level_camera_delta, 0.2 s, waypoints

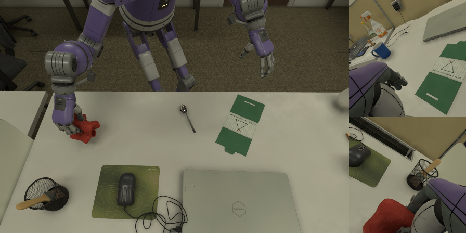R -341 627 338, 0 100 1, -19 1 -98, 14, tips 19 29 125, 22 58 126, 9 56 126, -12 51 120. L 294 575 575, 0 100 0, -55 0 84, 96, tips 15 12 123, 21 -106 124, 4 -106 125, -13 -107 122. Base. Camera 718, -1 86 52, 100 1 0

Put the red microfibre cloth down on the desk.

R463520506500504501486t502547475i497473487m496484492r500497499 L500500500500500500500 B500500500
